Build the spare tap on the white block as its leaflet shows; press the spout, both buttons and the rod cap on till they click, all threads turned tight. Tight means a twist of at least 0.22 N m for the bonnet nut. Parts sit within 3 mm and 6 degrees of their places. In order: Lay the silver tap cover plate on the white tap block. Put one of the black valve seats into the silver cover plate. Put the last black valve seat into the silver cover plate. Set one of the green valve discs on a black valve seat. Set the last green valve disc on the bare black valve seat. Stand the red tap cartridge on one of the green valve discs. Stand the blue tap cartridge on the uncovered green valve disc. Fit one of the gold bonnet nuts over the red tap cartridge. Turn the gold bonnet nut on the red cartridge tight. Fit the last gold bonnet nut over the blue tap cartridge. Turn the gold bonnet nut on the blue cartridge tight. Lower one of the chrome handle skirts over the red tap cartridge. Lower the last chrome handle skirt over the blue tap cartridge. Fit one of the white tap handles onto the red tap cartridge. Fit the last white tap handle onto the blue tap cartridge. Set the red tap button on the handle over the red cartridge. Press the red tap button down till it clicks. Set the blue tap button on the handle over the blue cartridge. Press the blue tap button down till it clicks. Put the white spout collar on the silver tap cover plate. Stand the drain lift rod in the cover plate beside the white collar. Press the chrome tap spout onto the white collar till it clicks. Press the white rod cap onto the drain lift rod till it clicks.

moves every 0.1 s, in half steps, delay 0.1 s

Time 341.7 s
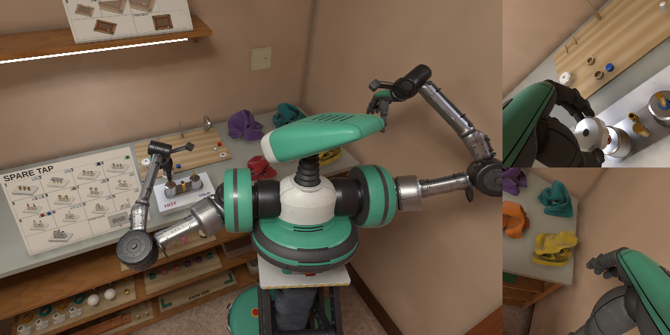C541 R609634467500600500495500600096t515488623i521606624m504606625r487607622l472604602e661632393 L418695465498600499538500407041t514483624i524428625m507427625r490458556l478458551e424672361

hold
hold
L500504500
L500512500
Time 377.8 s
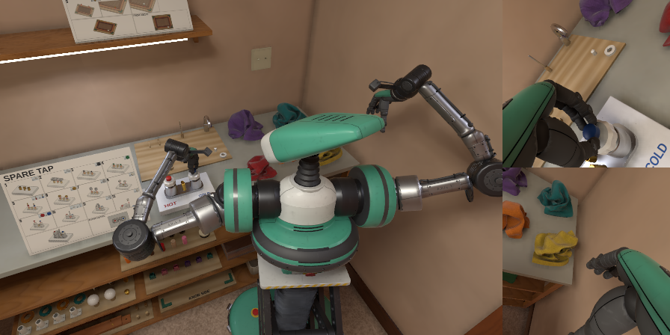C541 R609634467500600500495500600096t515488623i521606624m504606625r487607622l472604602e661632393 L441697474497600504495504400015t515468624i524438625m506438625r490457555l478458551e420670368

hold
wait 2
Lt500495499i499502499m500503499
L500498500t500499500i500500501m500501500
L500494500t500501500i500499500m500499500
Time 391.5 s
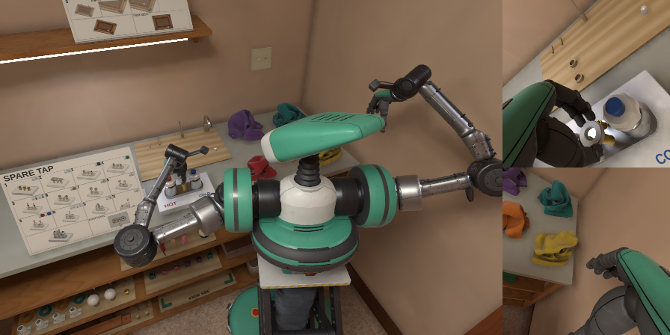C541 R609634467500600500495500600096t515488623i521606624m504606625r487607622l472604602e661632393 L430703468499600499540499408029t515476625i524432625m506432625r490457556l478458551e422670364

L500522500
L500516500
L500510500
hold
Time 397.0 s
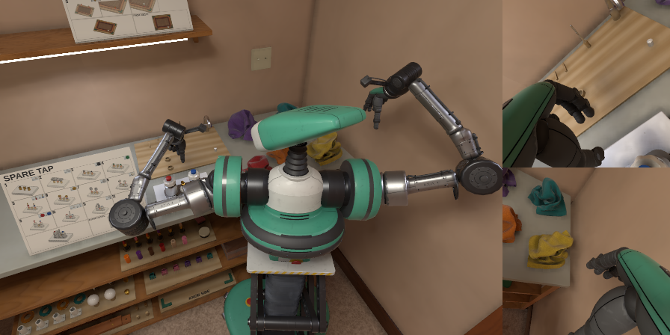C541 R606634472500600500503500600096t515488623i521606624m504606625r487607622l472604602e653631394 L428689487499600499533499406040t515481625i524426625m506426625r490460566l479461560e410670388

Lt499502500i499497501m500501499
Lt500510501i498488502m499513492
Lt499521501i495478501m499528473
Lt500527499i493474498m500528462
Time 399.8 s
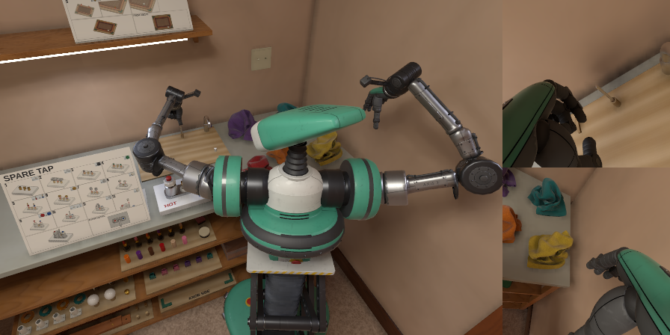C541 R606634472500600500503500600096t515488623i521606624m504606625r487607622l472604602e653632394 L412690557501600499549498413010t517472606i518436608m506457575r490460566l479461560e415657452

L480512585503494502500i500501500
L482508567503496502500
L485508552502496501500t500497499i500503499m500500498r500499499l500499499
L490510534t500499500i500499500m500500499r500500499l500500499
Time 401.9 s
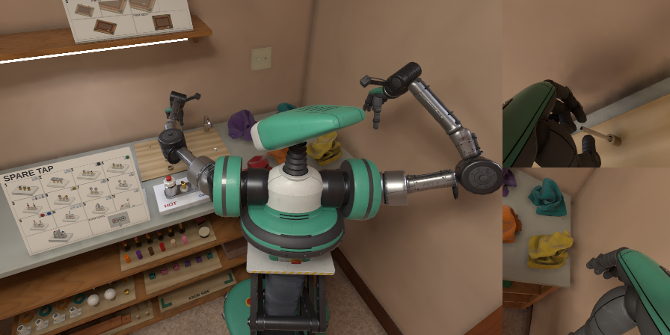C541 R606634472500600500503500600096t515488623i521606624m504606625r487607622l472604602e653632394 L408706574500600500553500415008t517469607i518436608m506457574r490460566l478461560e428662468

hold
L500500500
hold
hold
hold
L498500499
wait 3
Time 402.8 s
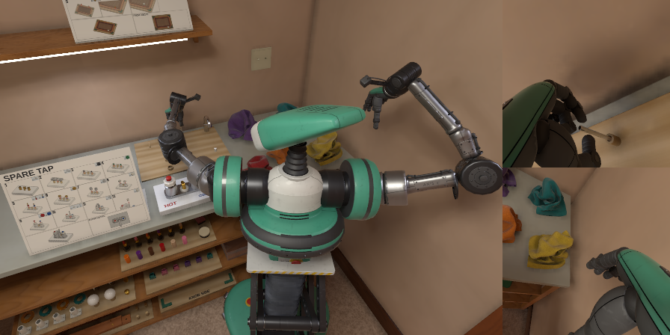C541 R606634472500600500503500600096t515488623i521606624m504606625r487607622l472604602e653631394 L407706574500600500553500415008t517469607i518436608m506457574r490460566l478461560e428662468

Lt500496500i500504500
Lt500495500i500505500
hold
Li500505500
Li500505500
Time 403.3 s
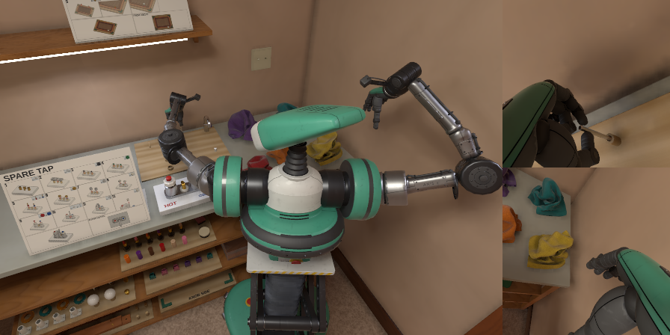C541 R606634472500600500503500600096t515488623i521606624m504606625r487607622l472604602e653631394 L407706574500600500553500415002t517465607i518440608m506457574r490460566l478461560e428662468

Lt500499500i500505500
Lt500498500i501505500
Lt500497500i501505500
Lt500501499i500501499
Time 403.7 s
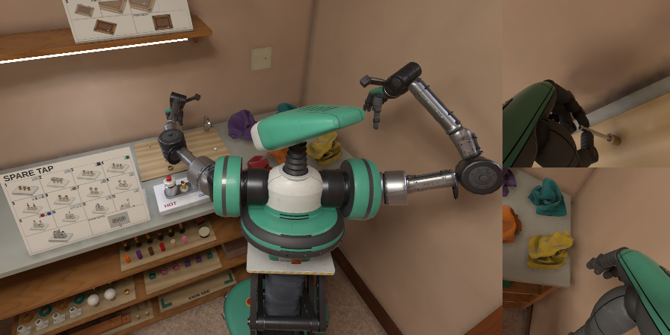C541 R606634472500600500503500600096t515488623i521606624m504606625r487607622l472604602e653631394 L407706574500600500553500415000t517464607i519446609m506457574r490460566l478461560e428662468

Lt500499498i500502498m500500498r500500498l501500498
Lt501499498i500501498m500500497r500500497
Lt501496499i501503499m500500497l501500497
Lm500500497r500500497
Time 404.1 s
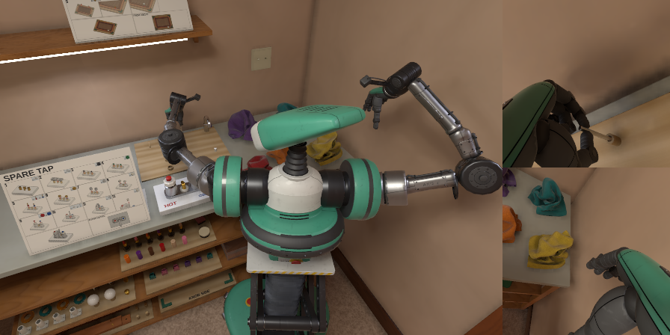C541 R606634473500600500503500600096t515488623i521606624m504606625r487607622l472604602e653631394 L407707574500600500553500415000t518464606i519446608m506457572r490460564l479461558e428662468

Lt500497499m500500497l500500498
Lr500499498l500499498
hold
hold
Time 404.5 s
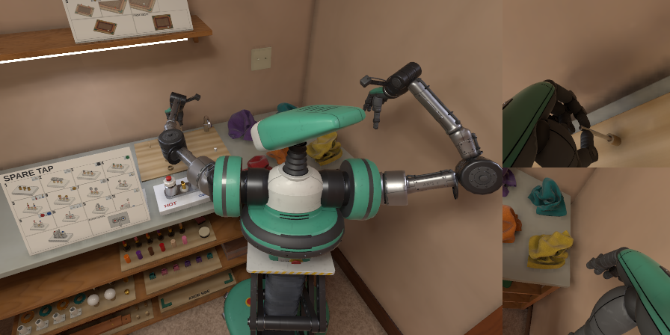C541 R606634472500600500503500600096t515488623i521606624m504606625r487607622l472604602e653631394 L407707574500600500553500415000t517464606i519446608m506457569r491459561l479460555e428662468

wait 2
L501496498
L501492498
L500484500
L498476499
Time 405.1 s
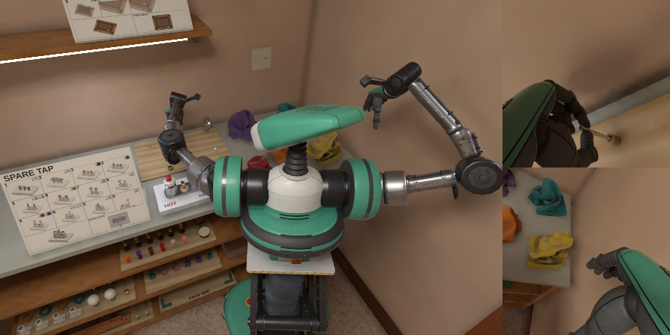C541 R606634473500600500503500600096t515488623i521606624m504606625r487607622l472604602e653631394 L408706574500600500553500415000t517464606i520446608m506457569r491459561l479460555e428662468

L500466500e503480499
L501458498
L504454486500506500500
L505458470500510500500
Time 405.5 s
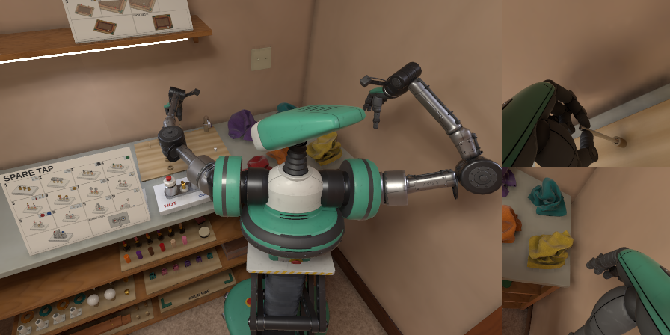C541 R606634473500600500503500600096t515488623i521606624m504606625r487607622l472604602e653631394 L408699574500600500553501415000t517464606i520446608m506457569r491459561l479460555e428659468

L507464450500514500500
L512474431498516499500
L515478416499520497500
L518478408501522498500
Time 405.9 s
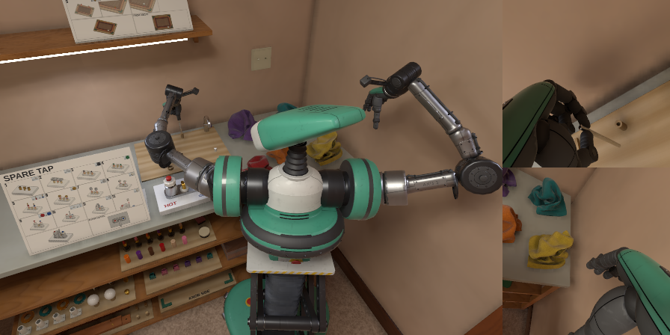C541 R606634473500600500502500600096t515488623i521606624m504606625r487607622l472604602e653631394 L410692561500600501542501409000t517463606i519446608m506457569r491459561l479460555e416658454

L520476401500524500500
L521476396498524499500
L520476393498524499500
L520476393498524499500
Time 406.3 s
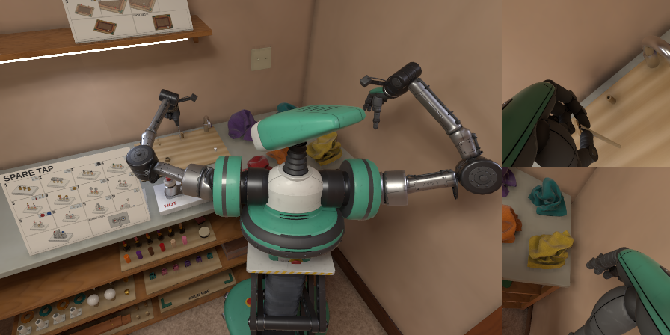C541 R606634472500600500502500600096t515488623i521606624m504606625r487607622l472604602e653631394 L414687540499600501527502404000t517463606i519446608m506457569r491459561l479460555e408660434

L521476392498524499500
L521480392497526498500
L521482392497526498500e493516406
L521484392498526499500e500522409
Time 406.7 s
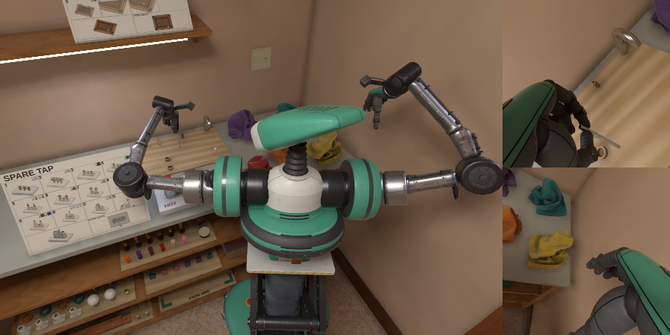C541 R606634472500600500503500600096t515488623i521606624m504606625r487607622l472604602e653631394 L418683518499600501510501400000t517463606i519446608m506457569r491459561l479460555e405662414

L521486392499524497500e508526409
L521488392499524497500e514526411
L521488392498524499500e520526412
L520486393498524499500e524530420
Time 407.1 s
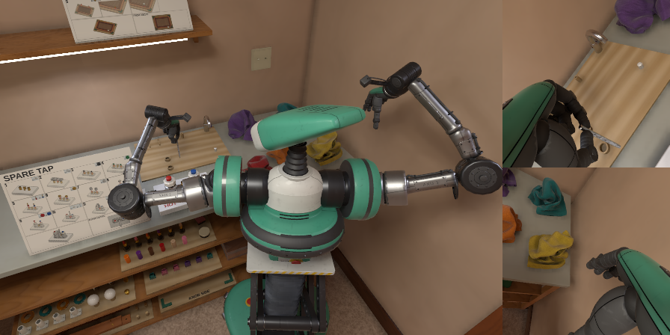C541 R606634472500600500503500600096t515488623i521606624m504606625r487607622l472604602e653631394 L422680496499600502493502400000t517463606i519446608m506457569r491459561l479460555e408667396

L518488404497524498500e524532434
L516490417498520499500
L513496434498516499500
L510500449498512499500
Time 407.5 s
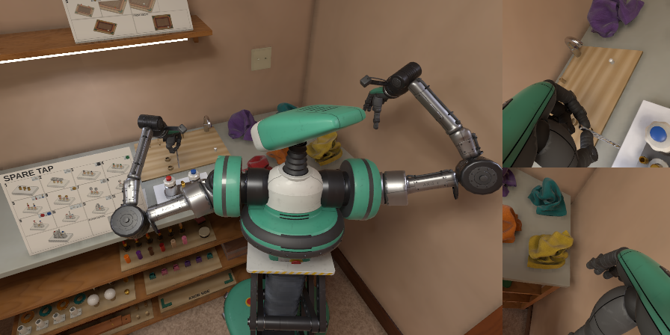C541 R606634472500600500503500600096t515488623i521606624m504606625r487607622l472604602e653631394 L426679479499600501480501402000t517463606i519446608m506457569r491459561l479460555e413673383

L505504470498508499500
L503508485498506499500
hold
hold
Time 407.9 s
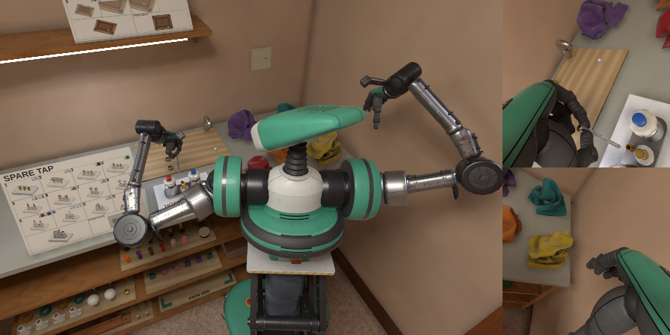C541 R606634472500600500503500600096t515488623i521606624m504606625r487607622l472604602e653631394 L427680475500600501475501403000t517463606i519446608m506457569r491459561l479460555e415675380

hold
hold
L502506497503500499500
L503514495507500500500
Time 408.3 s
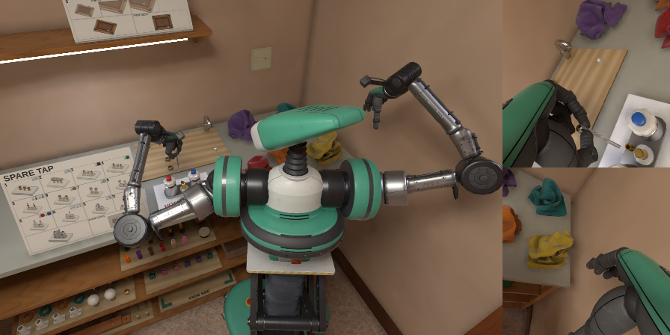C541 R606634472500600500503500600096t515488623i521606624m504606625r487607622l472604602e653631394 L427680475500600501475501403000t517463606i519446608m506457569r491459561l479460555e415675379

L504528491513500499500
L504536491514500500500e535538458
L503536492510500499500
L502528497
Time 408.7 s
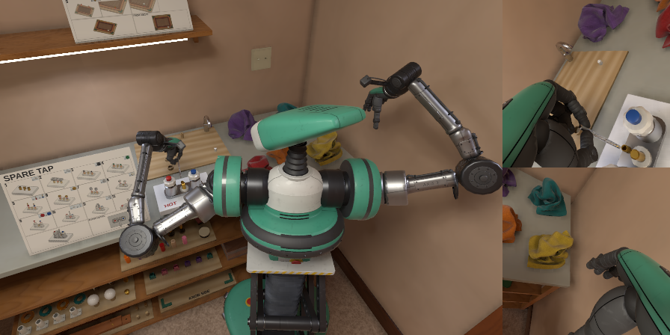C541 R606634472500600500503500600096t515488623i521606624m504606625r487607622l472604602e653631394 L427687473500600509475509404000t517463606i519446608m506457569r491459561l479460555e421681373

L503522499
L502514501
L500506500
hold
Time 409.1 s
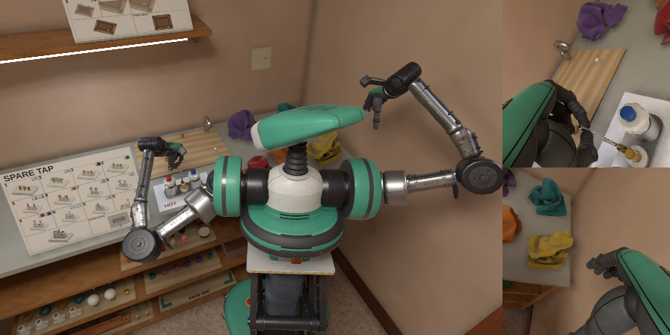C541 R606634473500600500503500600096t515488623i521606624m504606625r487607622l472604602e653631394 L428690473501600509475509404000t517463606i519446608m506457569r491459561l479460555e422682371

hold
hold
L499502502
L499504504
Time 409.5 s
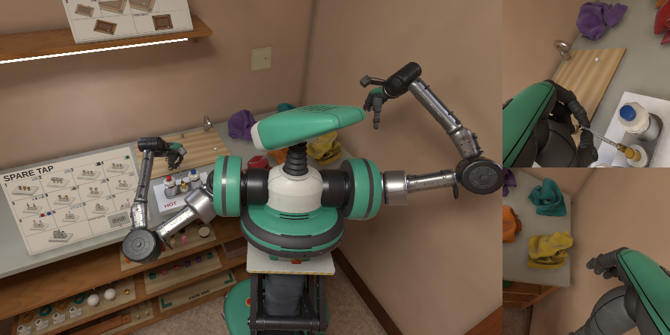C541 R606634472500600500503500600096t515488623i521606624m504606625r487607622l472604602e653631394 L427690473500600510475509404000t517463606i519446608m506457569r491459561l479460555e422682371

L498506506
L498506503502500501500
L498506503
L499506502
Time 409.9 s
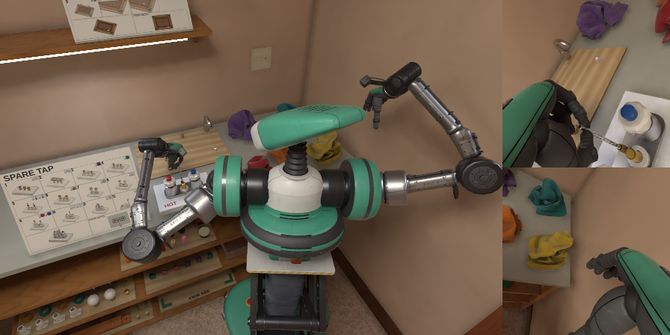C541 R606634472500600500503500600096t515488623i521606624m504606625r487607622l472604602e653631394 L427691474500599510475510404000t517463606i519446608m506457569r491459561l479460555e422681371

L498508503
L498508503
L499506502
L500504500
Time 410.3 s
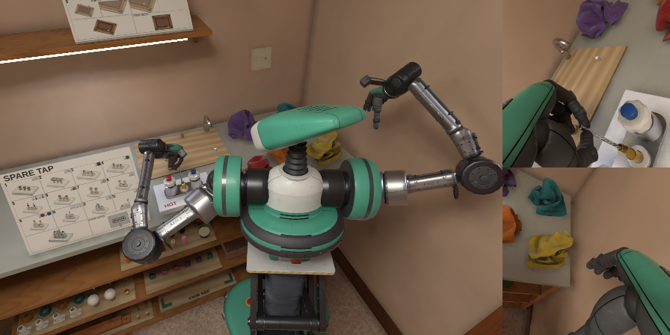C541 R606634472500600500503500600096t515488623i521606624m504606625r487607622l472604602e653631394 L427693475500599510475510404000t517463606i519446608m506457569r491459561l479460555e422681371

hold
L500502500
L500500500
hold
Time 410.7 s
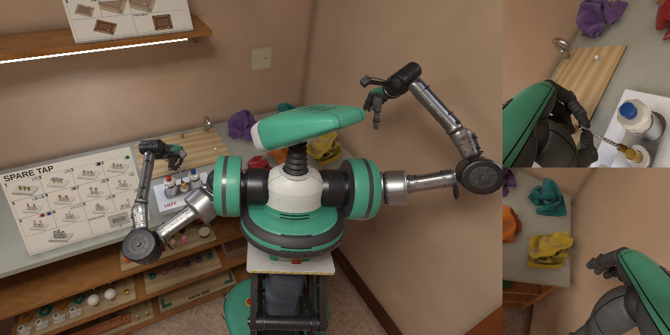C541 R606634472500600500503500600096t515488623i521606624m504606625r487607622l472604602e653631394 L427694475500599510475510404000t517463606i519446608m506457569r491459561l479460555e423682371

L500500500
L500504500501500498500
L501512498
L499520497
L499528497e511510491
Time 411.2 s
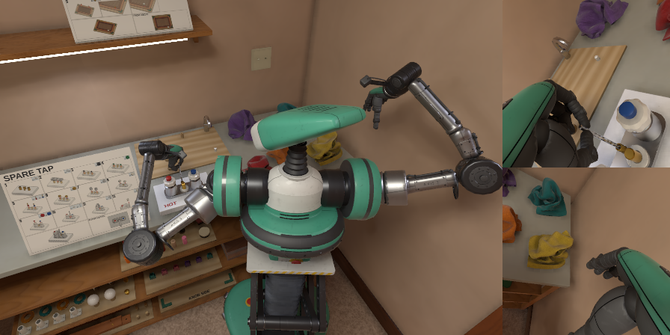C541 R606634472500600500503500600096t515488623i521606624m504606625r487607622l472604602e653631394 L427695475501599511475511404000t517463606i519446608m506457569r491459561l479460555e424682369

L501526498
L501522498
L500514500
L500508500
